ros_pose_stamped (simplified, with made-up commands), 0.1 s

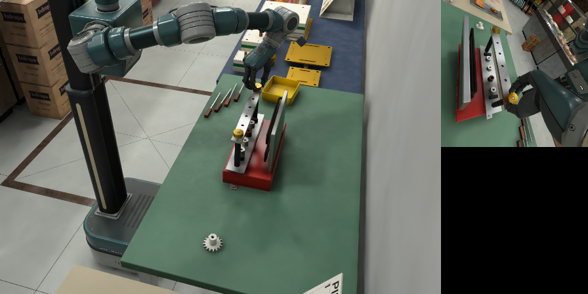R 542 26 197, -2 0 -100, -62 -79 1, 22, tips 17 27 124, 24 63 125, 7 65 125, -10 41 57, -21 39 52. Base. Camera 733 -1131 918, -20 74 -65, 96 27 1
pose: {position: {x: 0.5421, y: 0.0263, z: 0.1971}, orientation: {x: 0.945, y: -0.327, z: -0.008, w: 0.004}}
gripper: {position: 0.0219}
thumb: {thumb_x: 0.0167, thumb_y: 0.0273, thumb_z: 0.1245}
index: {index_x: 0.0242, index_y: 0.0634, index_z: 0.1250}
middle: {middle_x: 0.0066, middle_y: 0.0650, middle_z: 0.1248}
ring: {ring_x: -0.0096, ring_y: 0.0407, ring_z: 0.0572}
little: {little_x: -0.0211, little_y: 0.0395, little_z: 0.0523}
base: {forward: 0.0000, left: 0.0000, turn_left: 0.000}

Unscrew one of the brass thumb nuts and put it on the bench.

pose: {position: {x: 0.5412, y: 0.0272, z: 0.1976}, orientation: {x: 0.997, y: -0.080, z: -0.007, w: 0.006}}
gripper: {position: 0.0068}
thumb: {thumb_x: 0.0169, thumb_y: 0.0469, thumb_z: 0.1190}
index: {index_x: 0.0224, index_y: 0.0533, index_z: 0.1216}
middle: {middle_x: 0.0062, middle_y: 0.0578, middle_z: 0.1221}
ring: {ring_x: -0.0097, ring_y: 0.0409, ring_z: 0.0568}
little: {little_x: -0.0211, little_y: 0.0404, little_z: 0.0515}
base: {forward: -0.0001, left: 0.0001, turn_left: 0.000}
